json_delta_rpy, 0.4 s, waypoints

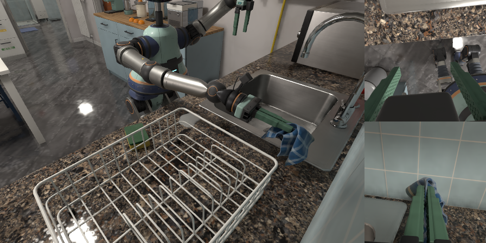R 849 -226 1040, 99 11 -10, 10 -99 -2, 3. L 372 250 1119, -1 0 -100, 0 -100 0, 80. Camera 957 -718 1380, -58 55 -61, 69 72 -1

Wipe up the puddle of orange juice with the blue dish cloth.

{"right": {"position": {"x": 3.0, "y": -2.5, "z": -63.3}, "rotation": {"roll": -0.3, "pitch": 4.1, "yaw": -0.1}, "grip": 0.07}, "left": {"position": {"x": 0.0, "y": 0.3, "z": -0.1}}}
